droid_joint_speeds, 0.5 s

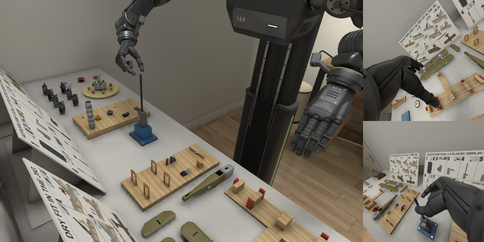R joints 13 77 -34 115 110 -27 16, 436 -221 1057, -13 76 -64, 99 13 -5, 14, tips 13 21 104, 13 58 105, 6 37 62, -8 34 55, -18 32 50. L joints -26 72 19 138 48 -68 43, 395 327 1076, 0 0 -100, -100 0 0, 81, tips 13 10 103, 18 -89 104, 3 -90 105, -11 -90 102, -24 -88 86. Torso joints 859. Base. Camera 884 454 1384, -59 -60 -54, -73 68 4

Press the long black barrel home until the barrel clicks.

[-0.02, 0.07, -0.01, 0.10, -0.05, 0.07, 0.09, 0.82, 0.000, 0.000, 0.000, 0.000, 0.000, 0.000, 0.000, 0.000, 0.000, 0.000, 0.000, 0.000, 0.000, 0.000, 0.000, 0.00, 0.00, 0.00, 0.00, 0.00, 0.00, 0.00, 0.00, 0.000, 0.000, 0.000, 0.000, 0.000, 0.000, 0.000, 0.000, 0.000, 0.000, 0.000, 0.000, 0.000, 0.000, 0.000, 0.000, 0.000, 0.000, 0.000]
